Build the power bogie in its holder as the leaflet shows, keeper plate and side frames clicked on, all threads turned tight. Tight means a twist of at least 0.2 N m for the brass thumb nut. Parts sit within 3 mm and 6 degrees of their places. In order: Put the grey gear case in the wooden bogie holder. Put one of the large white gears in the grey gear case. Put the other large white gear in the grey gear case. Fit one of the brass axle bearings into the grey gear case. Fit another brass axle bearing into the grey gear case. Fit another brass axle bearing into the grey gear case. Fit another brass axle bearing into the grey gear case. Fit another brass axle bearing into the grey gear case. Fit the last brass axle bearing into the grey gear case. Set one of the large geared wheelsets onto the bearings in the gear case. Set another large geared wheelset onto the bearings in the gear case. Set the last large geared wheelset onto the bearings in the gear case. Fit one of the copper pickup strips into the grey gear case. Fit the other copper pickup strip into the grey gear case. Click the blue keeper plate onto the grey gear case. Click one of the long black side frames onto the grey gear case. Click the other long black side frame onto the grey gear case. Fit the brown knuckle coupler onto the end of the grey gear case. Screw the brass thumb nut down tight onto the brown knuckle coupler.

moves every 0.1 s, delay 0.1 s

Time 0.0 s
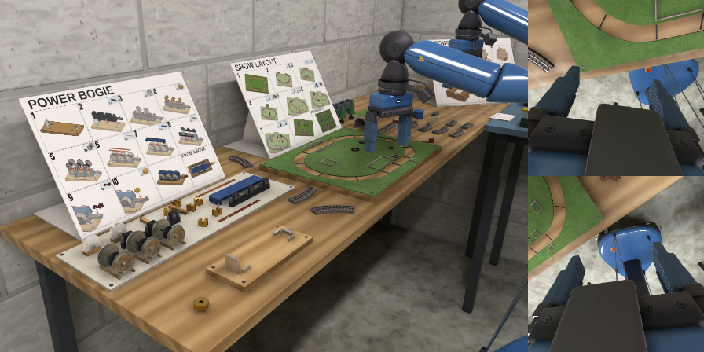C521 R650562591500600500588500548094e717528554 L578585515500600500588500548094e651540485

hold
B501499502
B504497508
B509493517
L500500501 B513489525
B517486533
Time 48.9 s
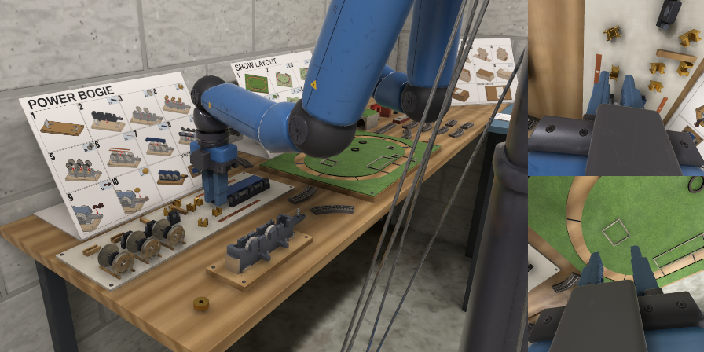C521 R550586551500600500588500547040e586548483 L478604478500600500422500563020e524542414

L501505499
L501511499
L501511499
L501508500
L501505500
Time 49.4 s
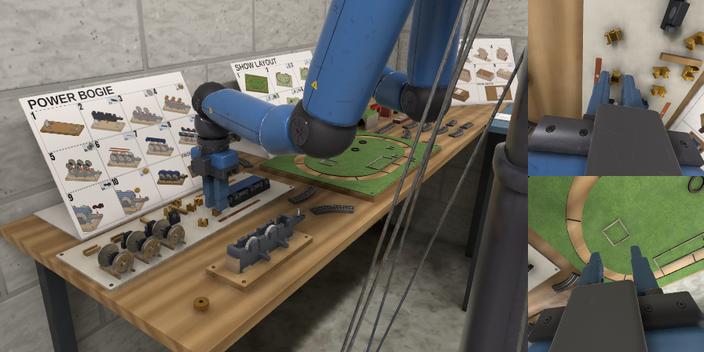C521 R550586551500600500588500547040e586548483 L478607478500600500422500563020e525542413

hold
hold
L500499499500501500487
hold
L500500500
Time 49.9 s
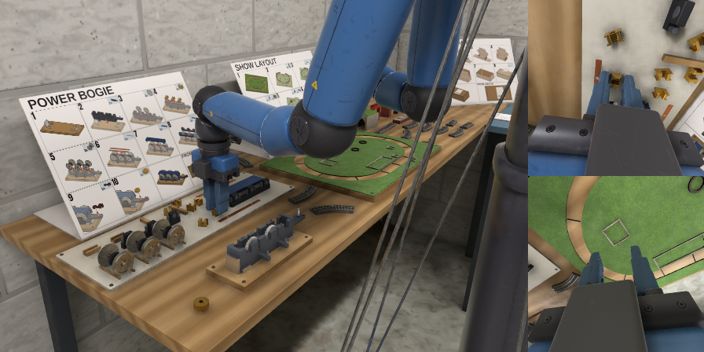C521 R550586551500600500588500547040e586548483 L478609478500600500422500563020e525542413

hold
hold
hold
L500497500
L503486497500500500496
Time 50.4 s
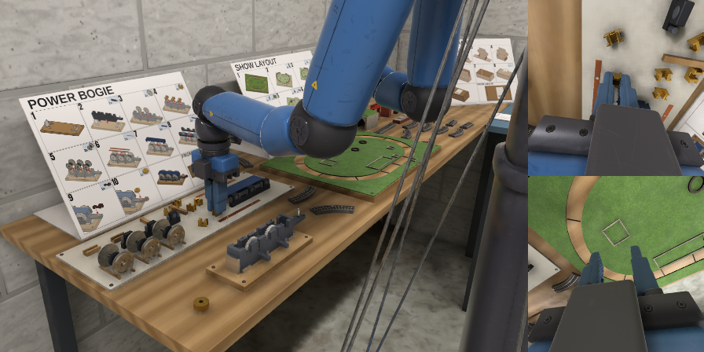C521 R550586551500600500588500547040e586548483 L478609478500600500423500563010e525542413

L507473494
L513463489
L519461484
L526475477
L532492472499499500500
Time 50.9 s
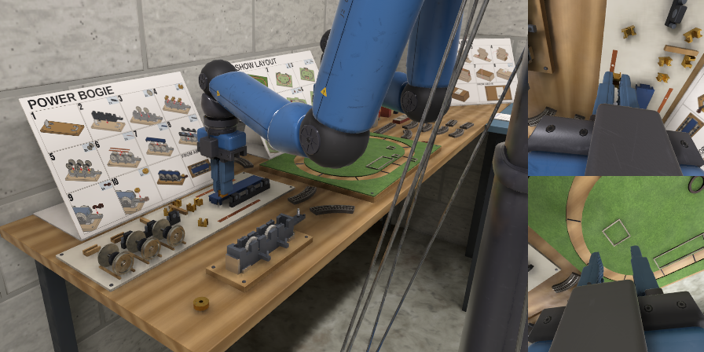C521 R550586551500600500588500547040e586548483 L485592472500600501423499563010e531546405

L537500468
L539501466
L537500467
L534500470
L528501476
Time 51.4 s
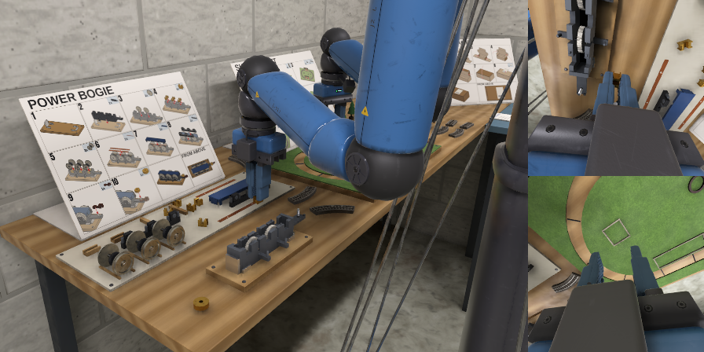C521 R550586551500600500588500547040e586548483 L505591455499600500422499563010e545548385

L522502482
L514507488
L508512493
L504509497
hold
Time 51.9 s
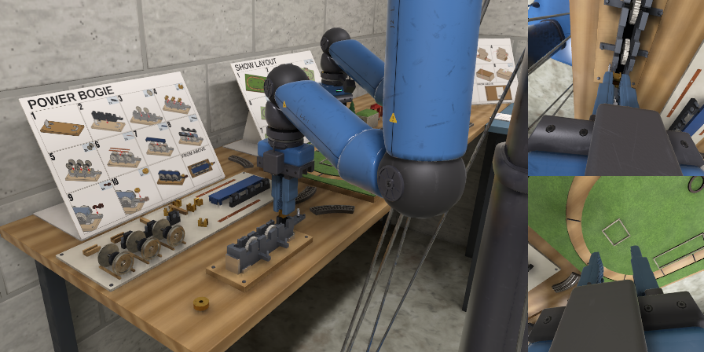C521 R550586551500600500588500547040e586548483 L513595447500600500422500563010e549548376

hold
hold
L500501500501499500500
L500502500
L500503500500500499500
L501504500
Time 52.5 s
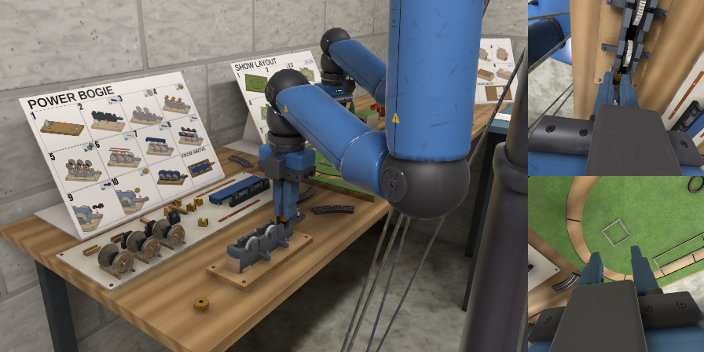C521 R550586551500600500588500547040e586548483 L514596447500600501422500562010e549547376

L500505500
L500505500
L500506500
L500505500
L500505500
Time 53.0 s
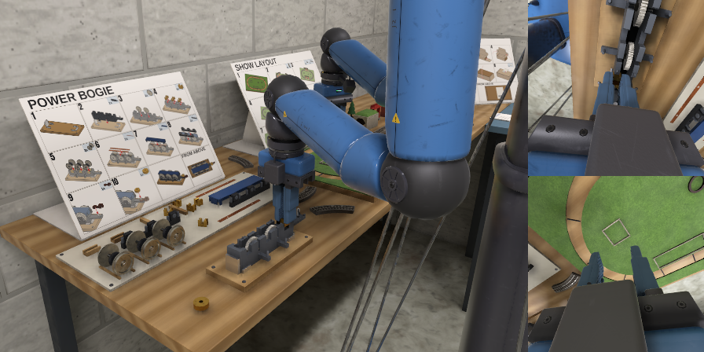C521 R550586551500600500588500547040e586548483 L514598447501600500422500562010e549547376

L500505500
L500504500
hold
hold
L500500500
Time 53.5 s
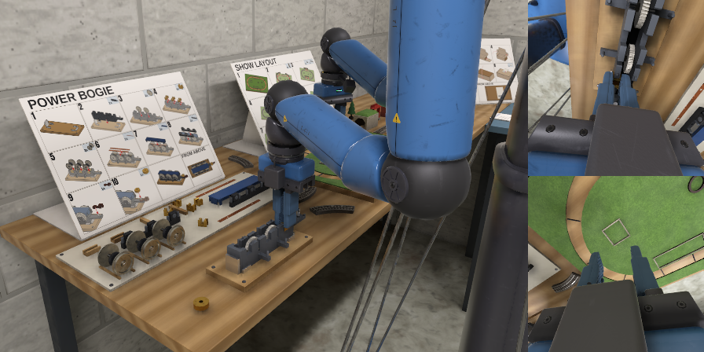C521 R550586551500600500588500547040e586548483 L514600447501600500422500562010e549547376

hold
hold
hold
L500500500500500500510
L500500500500500500504
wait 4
L500495500
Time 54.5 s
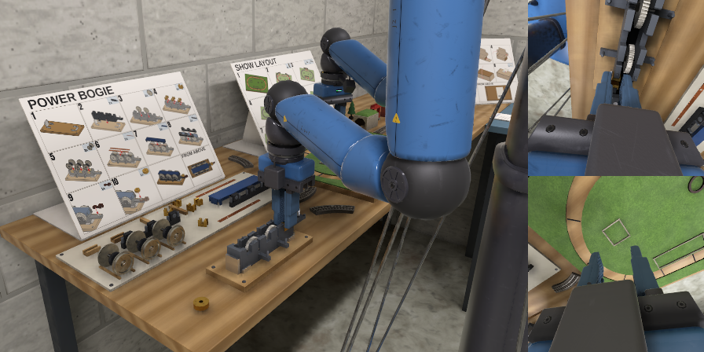C521 R550586551500600500588500547040e586548483 L514600447501600500422500562014e549547376

L500484500
L499479501500501500500
L496488502500503500500
L490497504500507500506
L483500507500512500500
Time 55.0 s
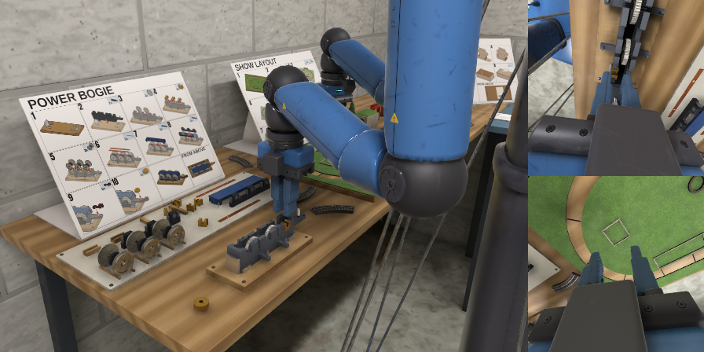C521 R550586551500600500588500547040e586548483 L513594447501600501423500564014e549548377

L476500511500517500500
L468500515500524500500
L461499517500529501500
L456499519500532501500
L455500520500533500500
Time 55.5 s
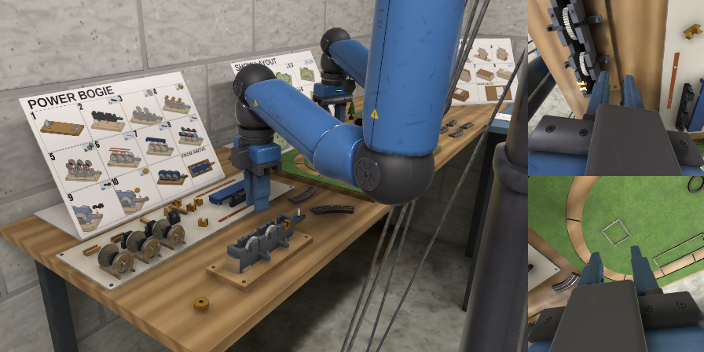C521 R550586551500600500588500547040e586548483 L498594454501600500452500588020e542548389

L457500519500532500500
L462504517500528501500
L470514513500523501500
L477521510501517501500
L486520507501511501500
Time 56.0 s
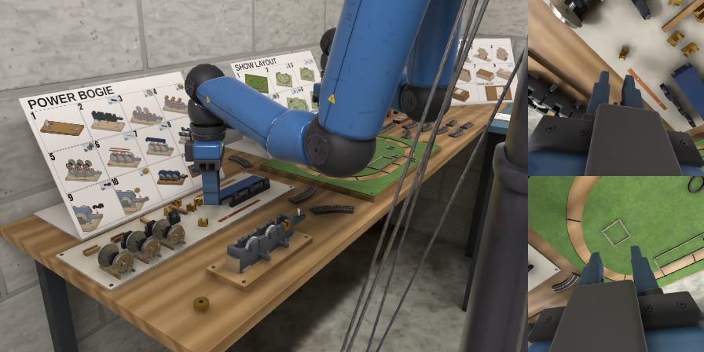C521 R550586551500600500588500547040e586548483 L476597464501600499506501600020e528545404

L493514503500506501500
L497507501
hold
hold
L501505499
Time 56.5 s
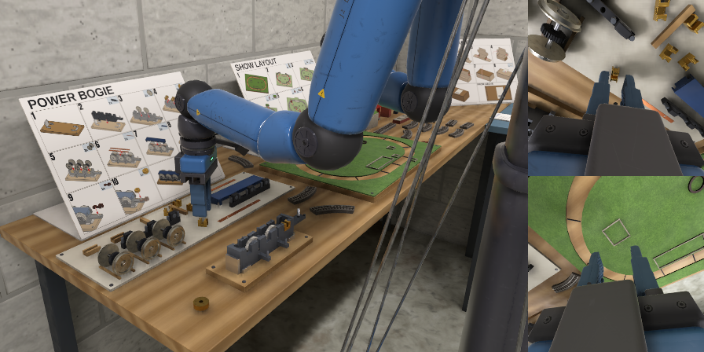C521 R550586551500600500588500547040e586548483 L472604466500600500517500599020e525544407

L501510498
L501511499
L501509500500500500487
L500504500
hold
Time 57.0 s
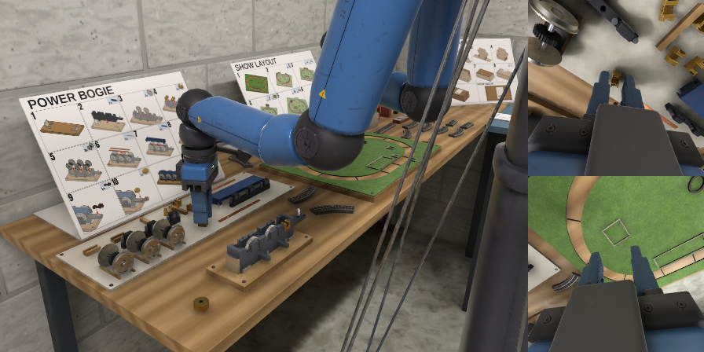C521 R550586551500600500588500547040e586548483 L472608466500600500517500599020e526544407

hold
hold
hold
L501498500500500500496
L503487499500498500500
L507473497500494500500
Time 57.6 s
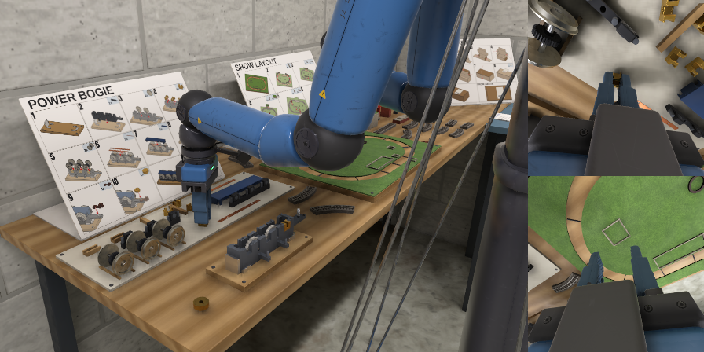C521 R550586551500600500588500547040e586548483 L472607466500600500516500599010e526545406

L513463495500489500500
L520462492500484499500
L528476489500478499500
L533492487500473500500
L538499485500469500500
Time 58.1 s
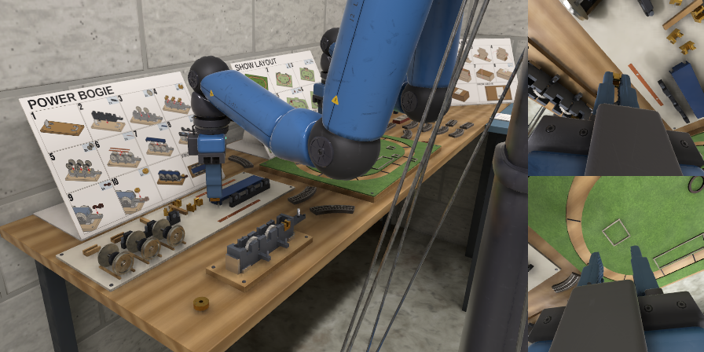C521 R550586551500600500588500547040e586548483 L481592462500600501491499600010e532546401

L541500484500467499500
L539501484500468499500
L536500485500471499500
L529500488500476499500
L522501491500481500500
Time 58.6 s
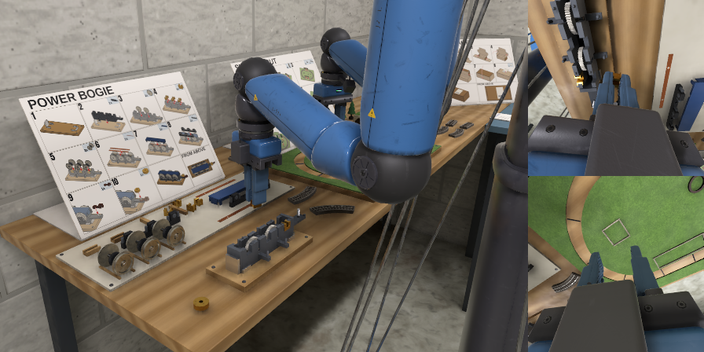C521 R550586551500600500588500547040e586548483 L502592453500600501437499578010e544548387

L515507494500487500500
L509512497500492499500
L504508499
hold
L500500500
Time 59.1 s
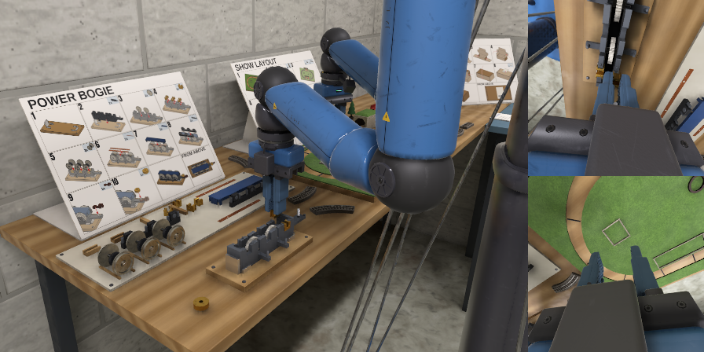C521 R550586551500600500588500547040e586548483 L509595450500600500422500562010e547548381

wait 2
L500501500
L500503500
L500504500
L500504500
L501504499
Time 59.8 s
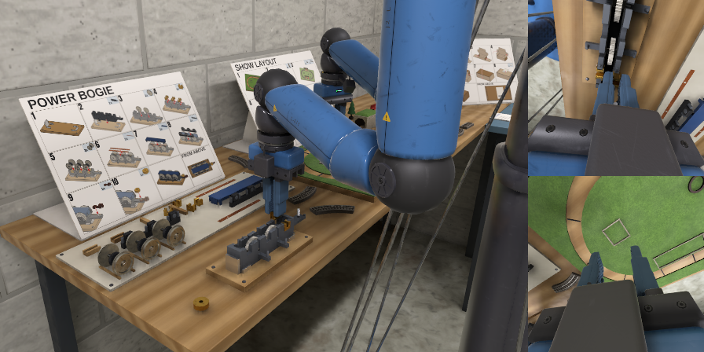C521 R550586551500600500588500547040e586548483 L509596450500600501422500562010e547548381

L500504499
L500504500
L500504500
hold
L500501500
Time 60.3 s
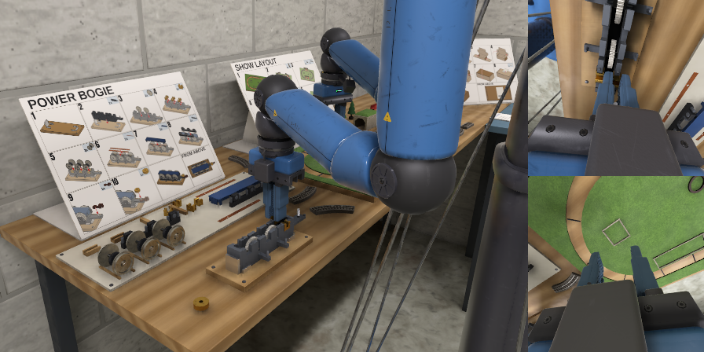C521 R550586551500600500588500547040e586548483 L509599450500600501422500562010e547548380

hold
hold
L500499500500500500510
L500499500500500500504
hold
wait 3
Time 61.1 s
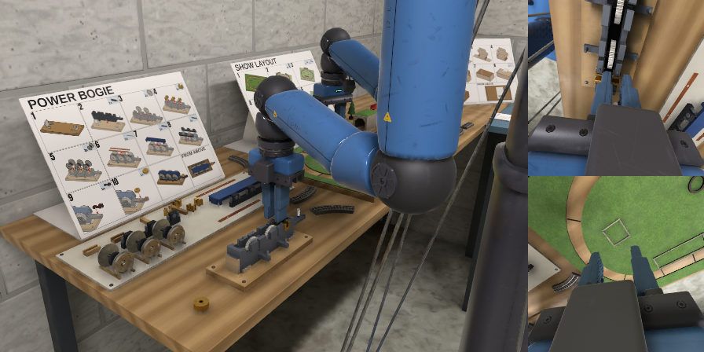C521 R550586551500600500588500547040e586548483 L509599450500600501422500562014e547548380

L500498500
L500490500
L500482500
L497486502500502500500
L492495504500504500500
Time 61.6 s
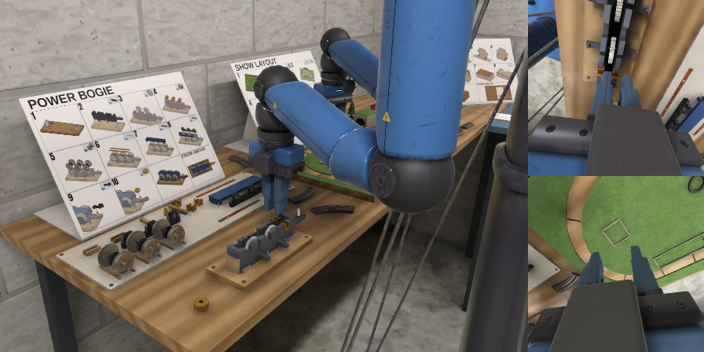C521 R550586551500600500588500547040e586548483 L509594450500600501422500563014e547548381

L484500507500507500500
L475500512500510500506
L466500516500515500500
L459500519500518501500
L453500522500520501500
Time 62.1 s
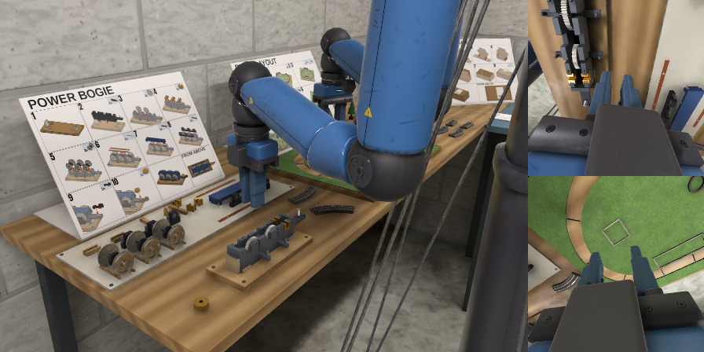C521 R550586551500600500588500547040e586548483 L496594457501600501437500577020e542548390

L449499524500522500500
L448499524500523500500
L449499524500522501500
L452499523500521501500
L456501521500519501500
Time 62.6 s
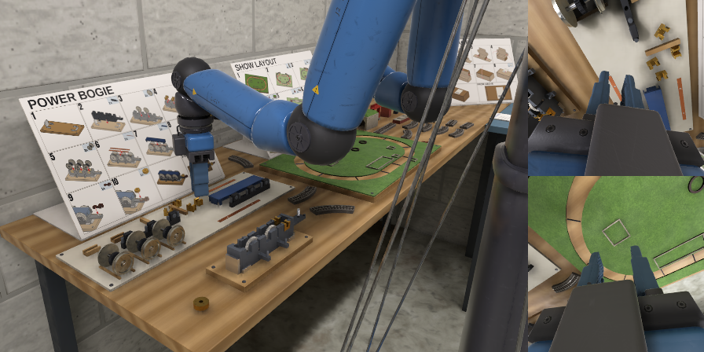C521 R550586551500600500588500547040e586548483 L468594470501600500473500596020e524543409

L464512517500516501500
L473523513500512501500
L482523508501508501500
L490517505501505501500
L496509502
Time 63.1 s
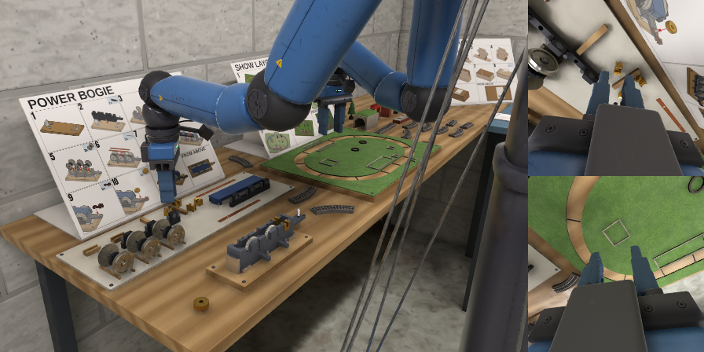C521 R550586551500600500588500547040e586548483 L452603478500600500498500600020e508534422

hold
L501500500
L501501500500500500500
hold
hold
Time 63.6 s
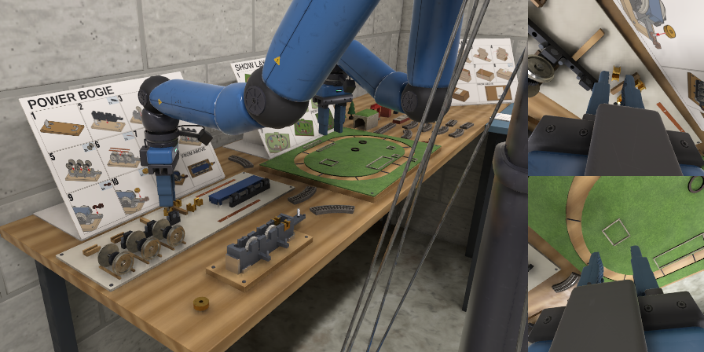C521 R550586551500600500588500547040e586548483 L452604478500600500498500600020e508534422

L500505500500498500500
L501510500500497500500
L501510500500498500500
L500508500500499500487
L500504500
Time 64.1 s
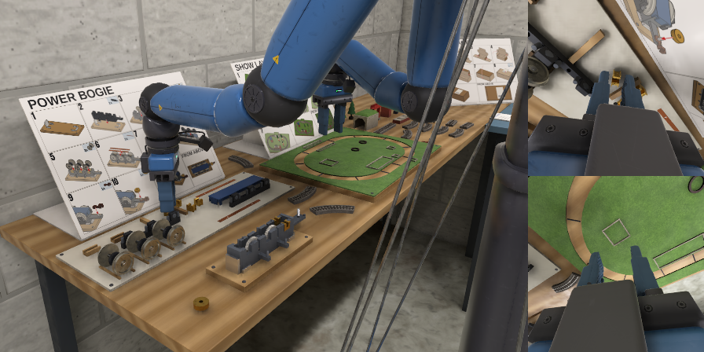C521 R550586551500600500588500547040e586548483 L452608478500600500495500600020e508533423

L500501500
hold
hold
hold
L501497500
L504486497500499500496
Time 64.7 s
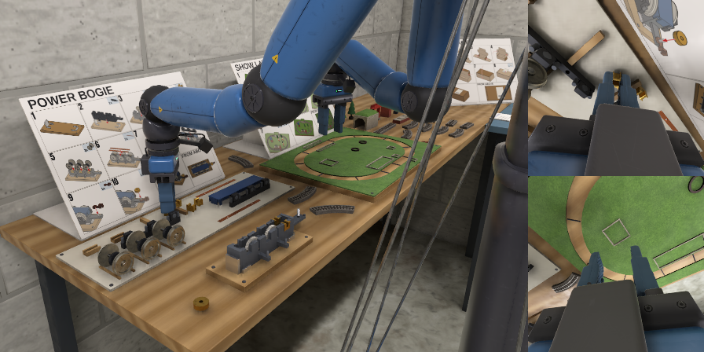C521 R550586551500600500588500547040e586548483 L452609478500600500495500600010e507533423

L508474494500496500500
L515465488500493500500
L523462482500490500500
L532476475500486500500
L539492470499483499500
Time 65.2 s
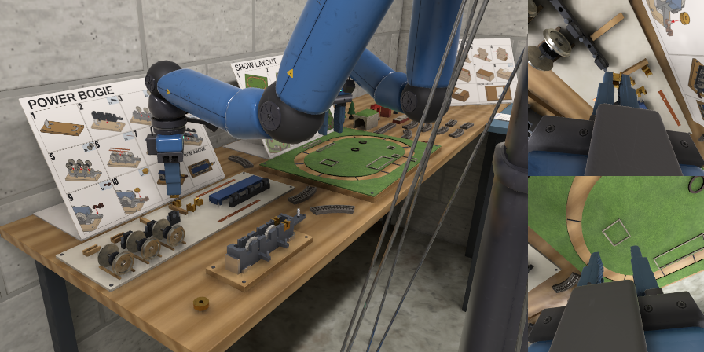C521 R550586551500600500588500547040e586548483 L458594473499600501485499599010e515539416

L544500466499480499500
L547501463499478499500
L549501461500478499500
L549501462500478499500
L547501464499479500500
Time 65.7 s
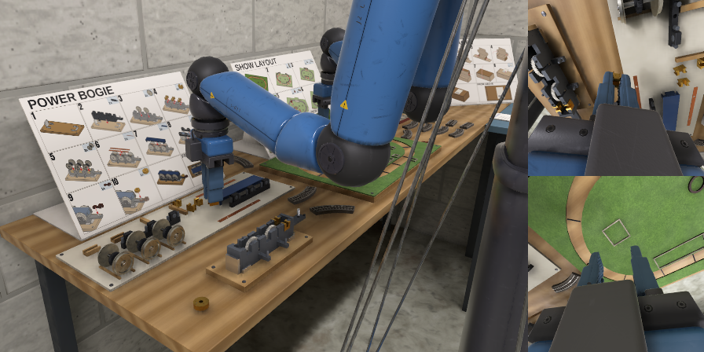C521 R550586551500600500588500547040e586548483 L484592452500600501446499584010e540548391

L542500467499481500500
L534500473500485499500
L526502480500488499500
L517507487500492499500
L510511492500495500500
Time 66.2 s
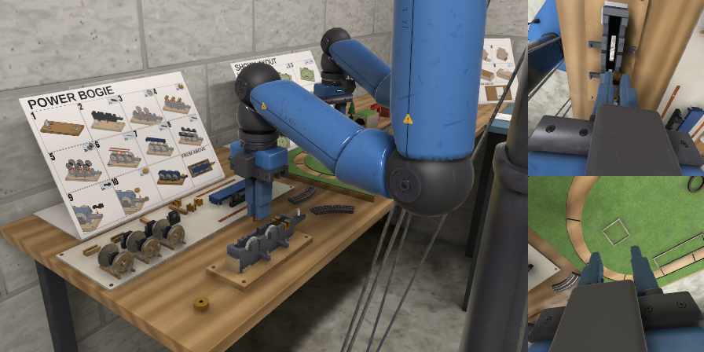C521 R550586551500600500588500547040e586548483 L503593437500600500424500565010e553547375

L505508496
hold
hold
hold
L500500500
L500502500500500499500
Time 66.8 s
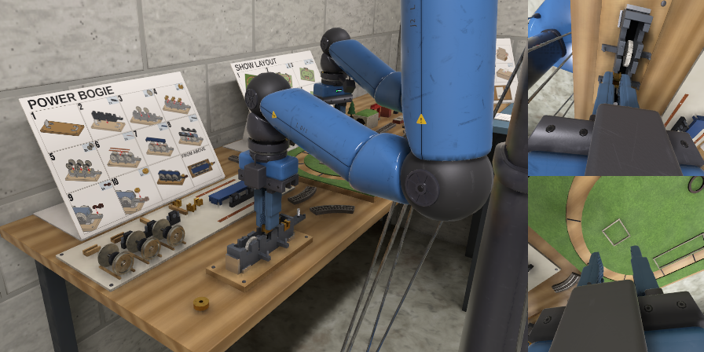C521 R550586551500600500588500547040e586548483 L505595436500600500422500562010e554547373

L500504500
L500504500
L500504500
L500505500
L500505500
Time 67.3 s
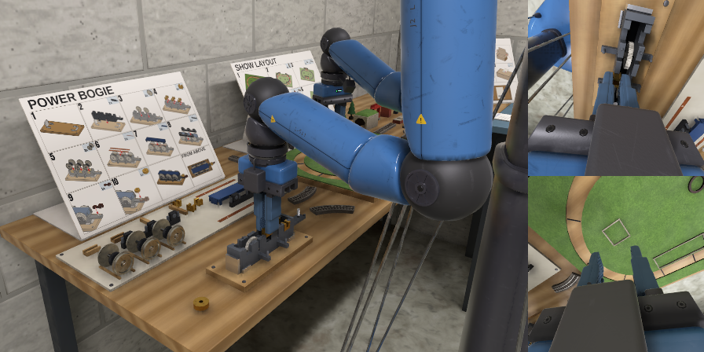C521 R550586551500600500588500547040e586548483 L505598436500600500422500562010e554547373

L500505500
L500505500
L500505500
L500503500
hold
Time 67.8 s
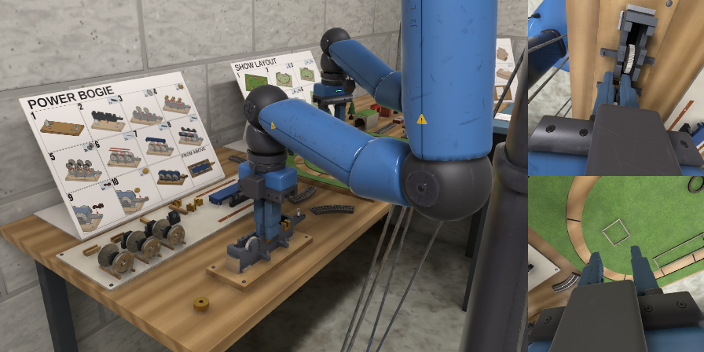C521 R550586551500600500588500547040e586548483 L505600436500600500422500562010e554547373

hold
L500501500500500500510
L500501500500500500504
hold
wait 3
L500493500
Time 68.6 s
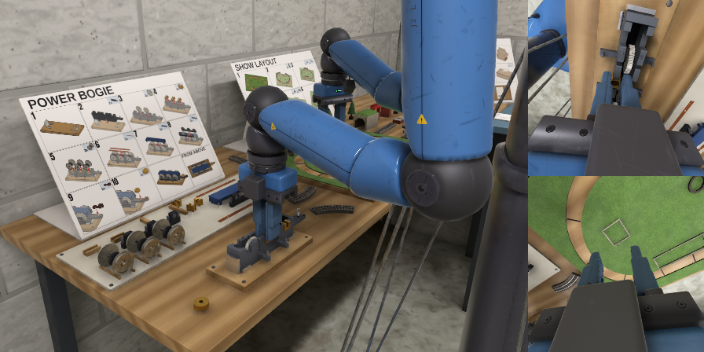C521 R550586551500600500588500547040e586548483 L505601436500600500422500562014e554547373

L500482500
L498481502501499500500
L495490505500498500500
L490498511500495500500
L483500519500491500500
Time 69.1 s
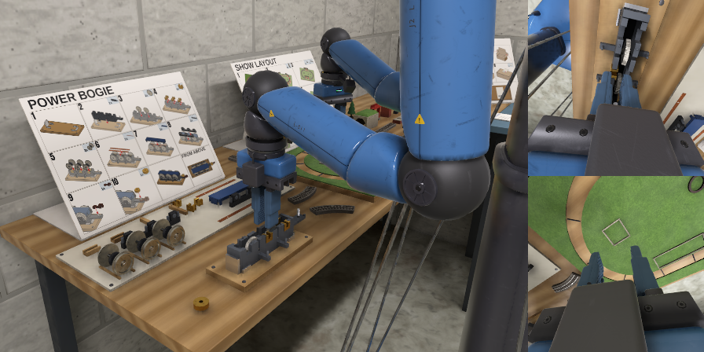C521 R550586551500600500588500547040e586548483 L504595437500600501421500561014e553547375

L475500527500487500506
L467500535500484500500
L461499541500481500500
L458499546500479500500
L455499548500477500500
